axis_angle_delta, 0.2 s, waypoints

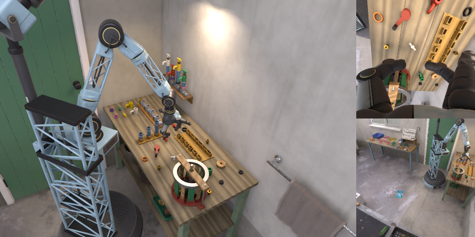R 379 -385 232, 12 -5 -99, 91 -39 13, 43, tips 0 -35 158, 30 116 165, 0 32 160, -30 125 157. Base. Camera -801 -874 1291, 75 29 -59, 39 -92 5

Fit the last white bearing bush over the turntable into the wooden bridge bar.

position: 4.1 4.3 0.1; rotation: 0.00 0.00 1.00 2.5; gripper: 4.3; thumb: 0.0 0.0 0.0; index: 0.0 0.6 -0.5; middle: 0.0 0.0 0.0; ring: 0.0 0.0 0.0
base: 0.0 0.0 0.0
